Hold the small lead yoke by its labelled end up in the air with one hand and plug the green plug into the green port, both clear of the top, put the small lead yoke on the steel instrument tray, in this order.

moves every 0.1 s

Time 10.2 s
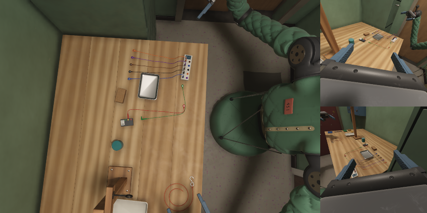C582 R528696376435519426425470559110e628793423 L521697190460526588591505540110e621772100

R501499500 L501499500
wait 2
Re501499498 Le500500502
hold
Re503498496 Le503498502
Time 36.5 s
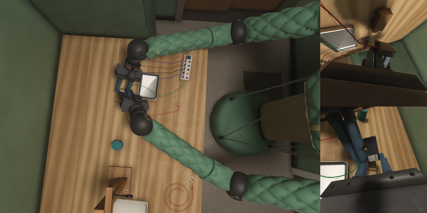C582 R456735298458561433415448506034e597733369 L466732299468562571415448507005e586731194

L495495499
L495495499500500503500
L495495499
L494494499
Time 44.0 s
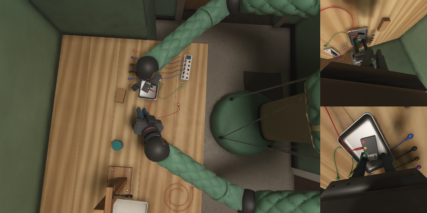C582 R488752315499600499411500546044e584711397 L480719276468563571414449506016e597733175

R503476503
R504467504e488484509
R504461506e484475515
R505459507e483470518
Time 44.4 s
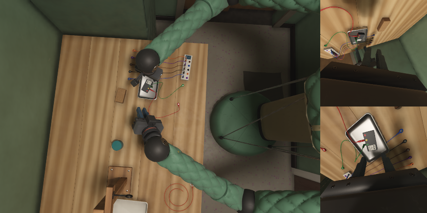C582 R489738317499600499411500546044e581705402 L480719276468563571414449506016e597733175

R505465505e484472515
R503471504e487480509
R502484502500500499500
hold
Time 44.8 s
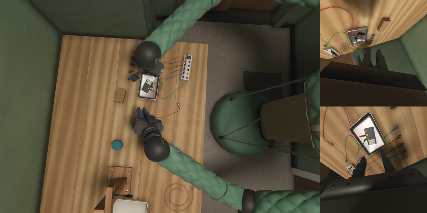C582 R490729319500600499411500546044e577696408 L480719276468563571414449506016e597733175

R501498499
hold
hold
hold
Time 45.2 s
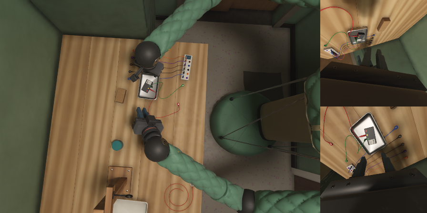C582 R490729319500600499411500546044e577696408 L480719276468563571414449506016e597733175

R501498499
hold
hold
hold
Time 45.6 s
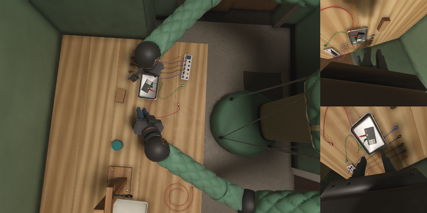C582 R490729319500600499411501546044e577696408 L480719276468563571414449506016e597733175

done
